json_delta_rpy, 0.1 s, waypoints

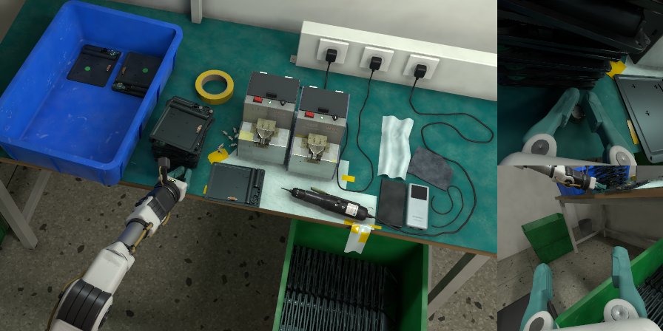R 343 -363 -16, 52 85 -7, 85 -52 4, 72. L 750 33 15, 89 -19 -41, -21 -98 0, 4. Camera -16 -225 1328, 53 6 -84, 19 -98 5

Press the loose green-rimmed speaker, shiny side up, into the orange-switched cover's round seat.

{"right": {"position": {"x": -0.1, "y": 0.3, "z": 0.2}, "rotation": {"roll": -0.1, "pitch": 0.0, "yaw": 0.0}}, "left": {"position": {"x": -7.7, "y": 0.9, "z": -1.0}, "rotation": {"roll": 0.0, "pitch": -0.1, "yaw": -0.3}, "grip": 0.08}}
